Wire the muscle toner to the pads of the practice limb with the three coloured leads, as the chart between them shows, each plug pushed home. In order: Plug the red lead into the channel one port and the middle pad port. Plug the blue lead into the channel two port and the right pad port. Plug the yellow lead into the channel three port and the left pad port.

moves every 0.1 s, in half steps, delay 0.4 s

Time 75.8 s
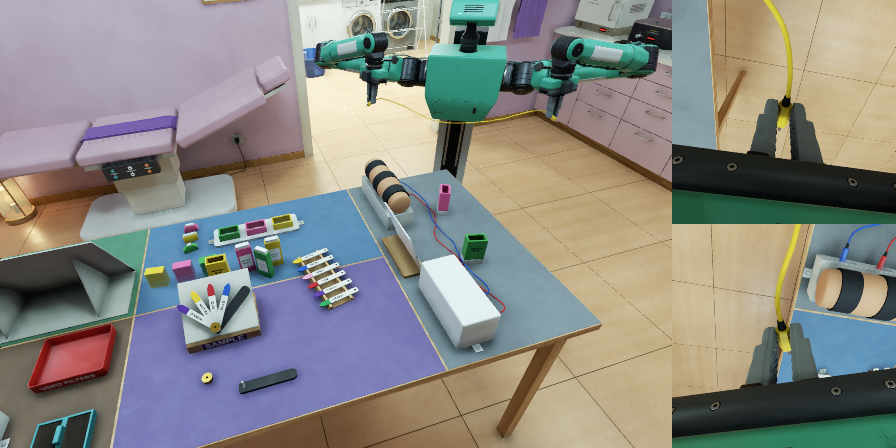C540 R531645612492600494559500419013e488618691 L686645558503599490596500527013e768612595

B500504499
B501503498
B502507494
B505513489
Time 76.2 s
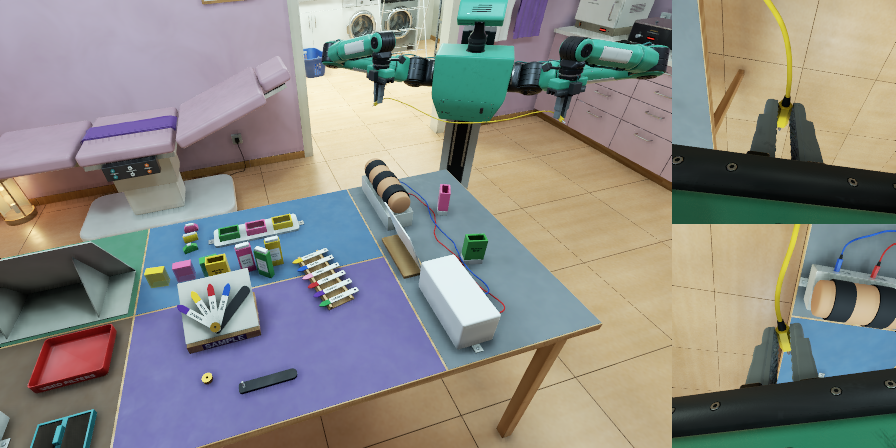C540 R537645613492600494557500418013e495618692 L691645556503599490597500526013e774612592

B508519484
B510524480
B512530475
B515535470
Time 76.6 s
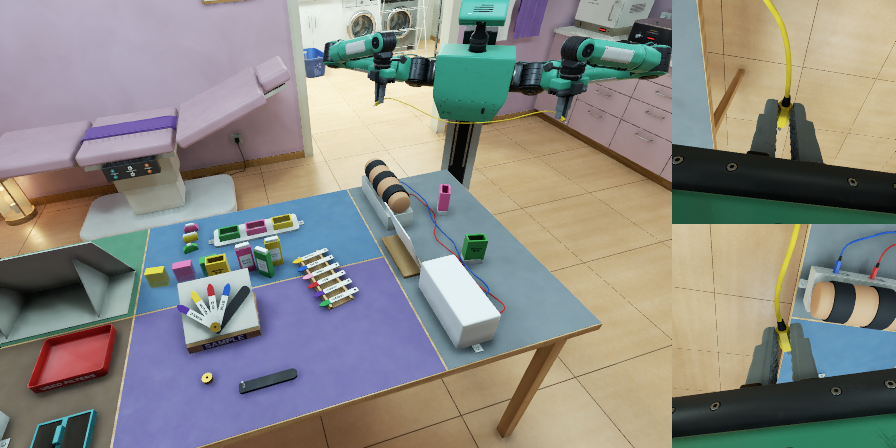C540 R538645613492600494556499417013e498618693 L691645555503599490597499524013e775612588

B517540466
B519545462
B521549458
B524553455
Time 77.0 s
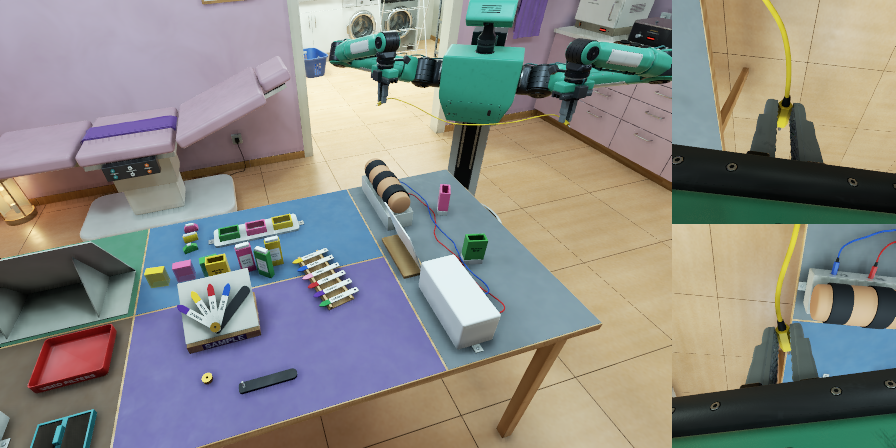C540 R541645612492600495552500414013e505618694 L691645546502599490598500519013e776612576

B525556452
B526560449
B528563447
B529565445
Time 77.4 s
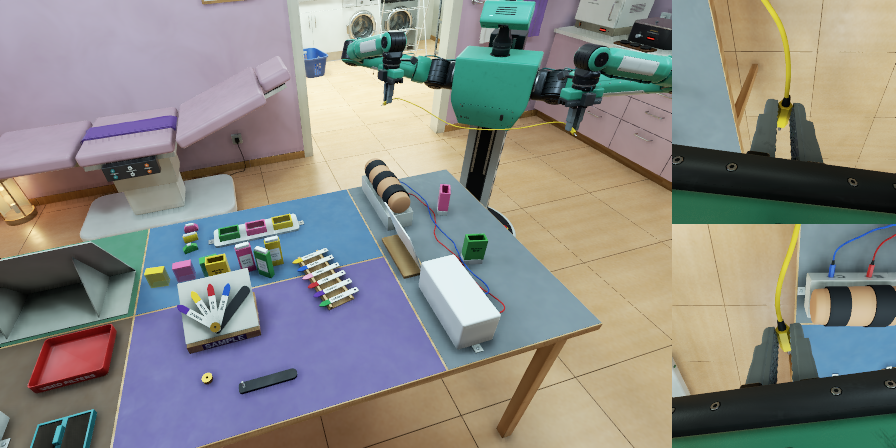C540 R547645612491600495542499409013e520618697 L688645529501599490600500508013e776612549

B530566443
B530567443
B530568442
B531568441
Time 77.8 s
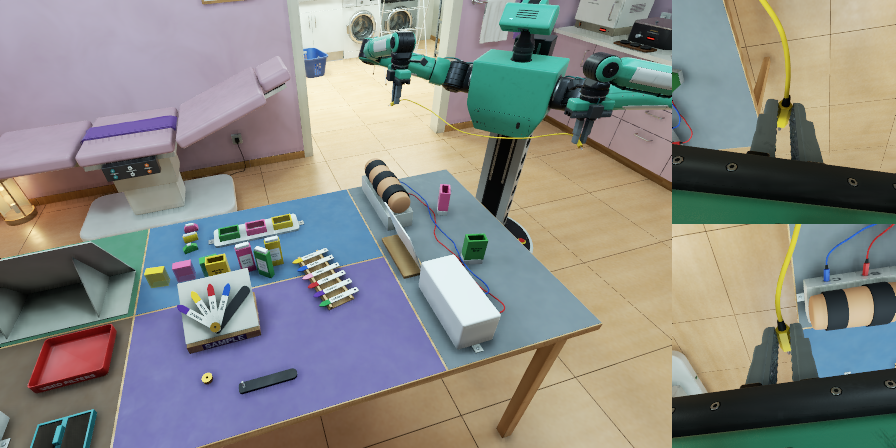C540 R556645609491600497526499403013e546618697 L681645503499599490600500491013e770612503

B531568442
B530567443
B529566444
B529564445
